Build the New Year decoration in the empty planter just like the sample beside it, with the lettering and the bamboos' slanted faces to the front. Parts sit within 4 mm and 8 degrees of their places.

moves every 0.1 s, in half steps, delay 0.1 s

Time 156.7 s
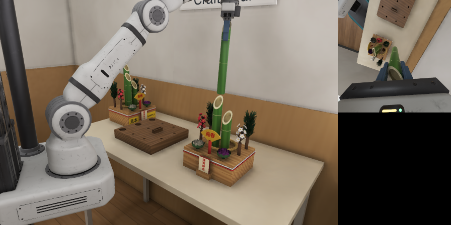C518 R556507497500600500528500596032e482486453

R506530395500512500500
R505558409500510500500
R503588438
R502606463498502499500
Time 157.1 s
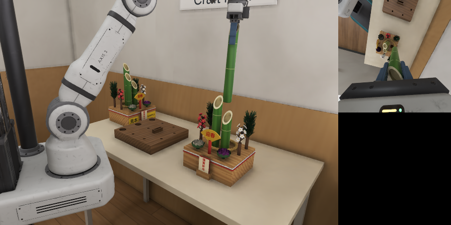C518 R558515476500600500536500593032e474477442

R500614486
R498608496
R498592499
R499570502
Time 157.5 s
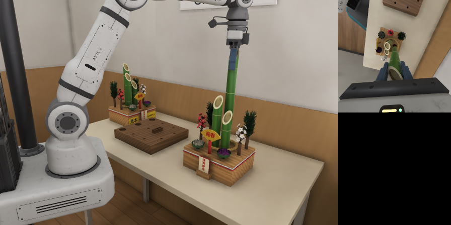C518 R558537473500600500536500593032e472475440

R500544500
R500524500
R500510500
hold
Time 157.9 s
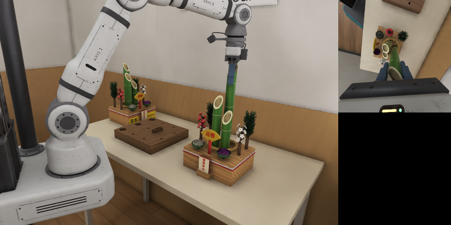C518 R558546473500600500536500593032e472476441

hold
hold
hold
R498512499
R499526497501502503500
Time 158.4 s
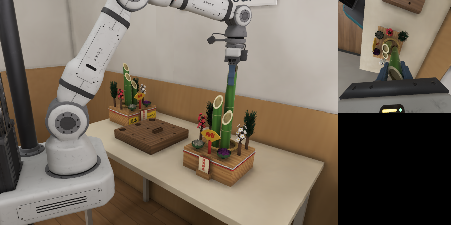C518 R558546473500600500536500593032e472476441

R499530497
R501526498
R500522500
R500522500
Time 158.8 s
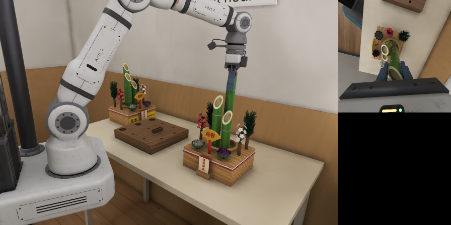C518 R558552473499600500537500593032e474476441

R500532500
R497542501
R497542501
R500534500
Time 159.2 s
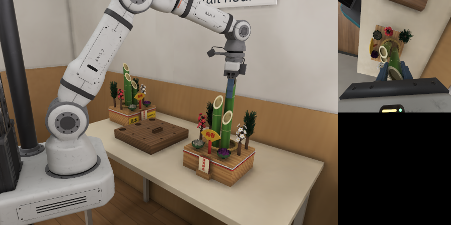C518 R558560473499600500537500593032e475477441

R500518500
hold
hold
R500502500500498500511
hold
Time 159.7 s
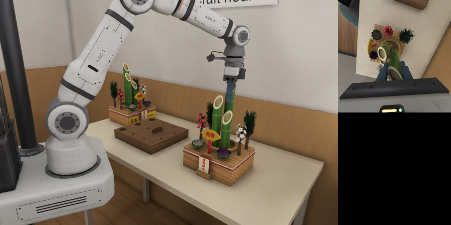C518 R558562473499600500537500593032e476478442

hold
hold
hold
hold
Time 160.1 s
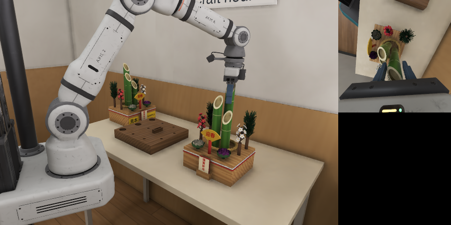C518 R558562473499600500536500593043e476478442

R500488500
R500470500
R500448500
R500428500
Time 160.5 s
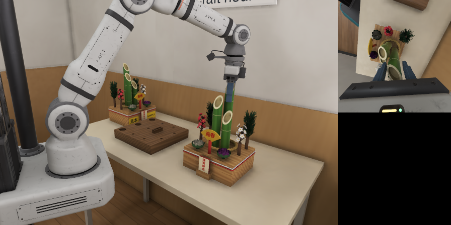C518 R558559473499600500536500593043e474477441

R500414500
R500410500
R486416496500500500540
R462428486500500500540
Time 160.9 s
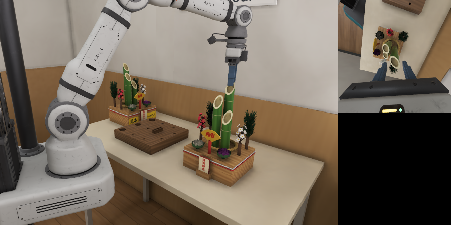C518 R558542473499600500536500593043e471475440

R433448475500500500540
R411474465500502500540
R403494463499500502540
R405500464499500502536
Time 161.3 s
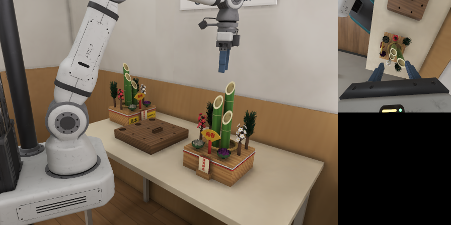C518 R544533468500600500537500593068e455467434

R418498470
R438498478
R464500487
R484500495
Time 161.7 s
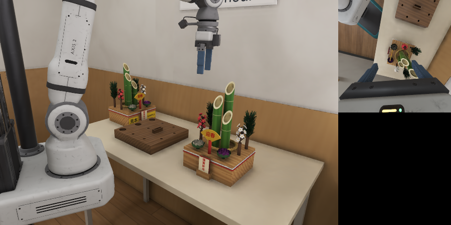C518 R529533462499600500537501593100e443464429

R497500498
hold
hold
hold
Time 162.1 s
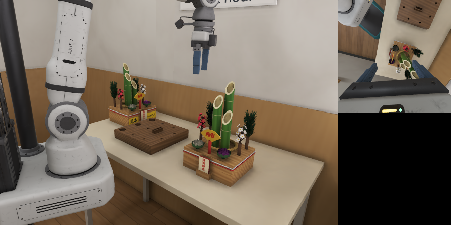C518 R528533462499600500537501593100e442464429

hold
hold
hold
hold
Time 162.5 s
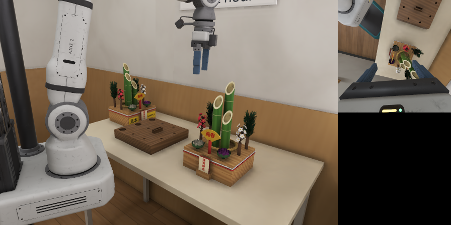C518 R528533462499600500537501593100e442464429

hold
hold
hold
hold
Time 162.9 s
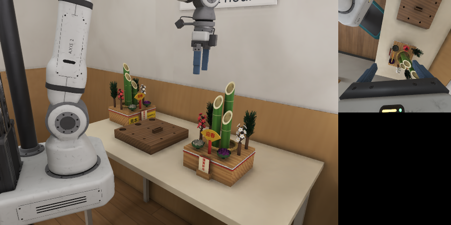C518 R528533462499600500537501593100e442464429

done
